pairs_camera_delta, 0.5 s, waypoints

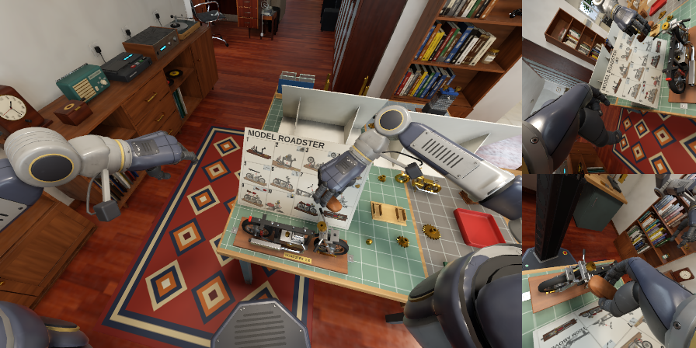R 190 66 570, -5 61 79, -87 36 -33, 32, tips 15 23 124, 24 70 125, 7 70 125, -10 42 56, -22 42 51. L -197 -14 499, 1 26 97, -86 49 -12, 38, tips 15 -11 124, 15 -83 125, 6 -44 74, -10 -40 66, -22 -39 59. Base. Head -5 52. Camera 709, 1 -62 -79

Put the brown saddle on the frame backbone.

R: position x=-120 y=+24 z=-5 rotation rx=+2.8 ry=-22.0 rz=-24.7 grip=-14 thumb thumb_x=+3 thumb_y=+30 thumb_z=-10 index index_x=-1 index_y=-15 index_z=-4 middle middle_x=-1 middle_y=-15 middle_z=-5 ring ring_x=+0 ring_y=+0 ring_z=+0 little little_x=+1 little_y=+0 little_z=+0 | L: position x=+0 y=+0 z=+0 grip=+1 thumb thumb_x=+0 thumb_y=+0 thumb_z=+0 index index_x=+0 index_y=+0 index_z=+0 middle middle_x=+0 middle_y=+0 middle_z=+0 ring ring_x=+0 ring_y=+0 ring_z=+0 little little_x=+0 little_y=+0 little_z=+0 | base forward=+0 left=+0 turn_left=+0.0
